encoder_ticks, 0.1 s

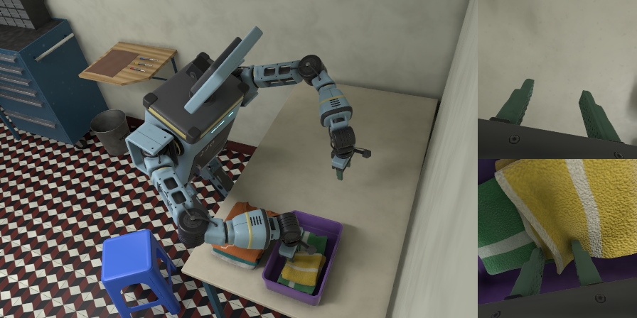R joints 107 31 -95 76 -90 75 -145, 583 -181 826, -2 11 -99, 16 -98 -11, 36. L joints 134 21 -126 77 -71 74 49, 591 200 918, -1 15 -99, 3 -99 -15, 60. Torso joints 415. Base. Camera 1018 -822 2118, -49 51 -70, 80 59 -13
3262,2406,962,2918,1026,2896,401,36,3576,2293,611,2924,1243,2885,2600,60,415,0,0,2048

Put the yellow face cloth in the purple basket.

3229,2441,1012,2898,1101,2871,319,33,3576,2293,611,2924,1242,2885,2600,60,415,0,0,2048
